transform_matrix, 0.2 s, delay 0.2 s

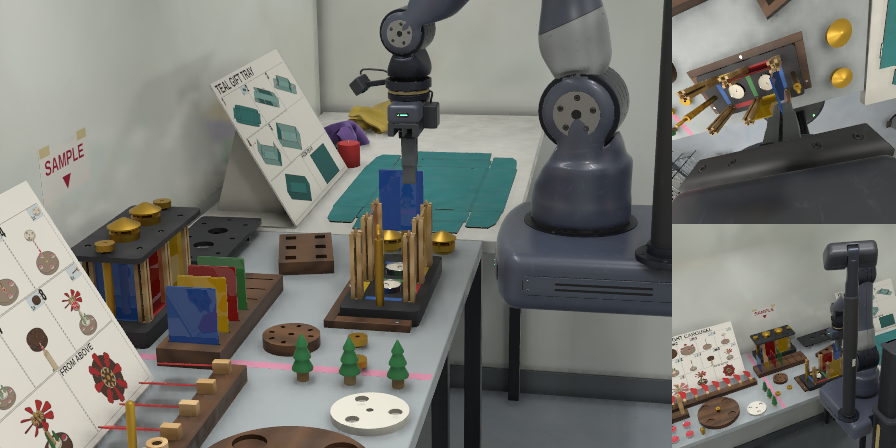R 321 -41 170, 0 0 -100, 0 -100 0, 2. Base. Camera 36 1616 620, 23 -93 -30, -97 -23 -3
matrix: 1.000 -0.002 -0.003 0.321 -0.002 -1.000 0.000 -0.041 -0.003 0.000 -1.000 0.170; gripper: 0.002
base: 0.000 0.000 0.000

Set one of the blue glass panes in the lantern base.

matrix: 1.000 -0.002 -0.002 0.320 -0.002 -1.000 -0.001 -0.041 -0.002 0.001 -1.000 0.122; gripper: 0.000
